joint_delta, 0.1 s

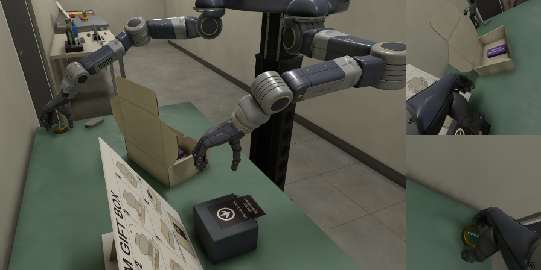R joints 44 83 -116 40 78 -38 48, 662 -494 807, 0 0 -100, 81 -58 0, 73, tips 15 2 124, 21 91 126, 4 91 125, -13 91 121, -27 93 108. L joints 66 86 -95 87 113 -57 -48, 502 258 911, 0 0 -100, -50 87 0, 62, tips 15 -8 124, 21 -85 125, 4 -85 125, -12 -86 122, -28 -88 109. Torso joints 543. Base. Camera 946 689 1328, -59 -65 -48, -73 68 -2

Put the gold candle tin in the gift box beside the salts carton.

R494485500485493510500499t500500500i500500500m500500500r500500500l500500500 L500500500500500500500501t500500500i500500500m500500500r500500500l500500500 B500500500
